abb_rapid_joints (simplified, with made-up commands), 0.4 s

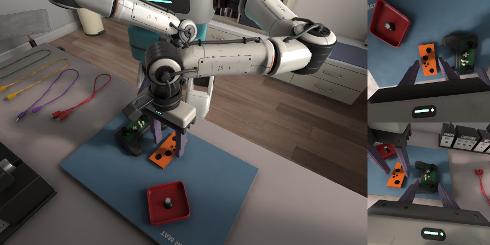R joints 105 -17 -110 111 70 -103 149, 377 30 784, 69 -26 -67, -36 -93 0, 65. L joints 87 32 -86 98 88 -92 44, 464 124 768, 0 0 -100, -36 -93 0, 65. Torso joints 205. Base. Camera 774 236 1246, -63 -15 -76, -24 97 1
T_ROB_R: MoveAbsJ [104.8,-17.0,-110.4,111.3,69.7,-102.9,149.3], v10, fine, tool0;
T_ROB_R: g_MoveTo 64.9;
T_ROB_L: MoveAbsJ [86.9,32.2,-86.5,98.1,87.6,-92.2,44.5], v10, fine, tool0;
T_ROB_L: g_MoveTo 64.7;
Set_torso [205.1];
Set_base [0.0,0.0,0.0];

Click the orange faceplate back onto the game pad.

T_ROB_R: MoveAbsJ [101.2,-17.0,-110.5,110.8,67.1,-105.3,149.0], v40, fine, tool0;
T_ROB_L: MoveAbsJ [86.3,32.2,-86.8,98.0,87.0,-91.6,44.3], v30, fine, tool0;
Set_torso [201.4];
Set_base [-0.2,0.0,0.0];
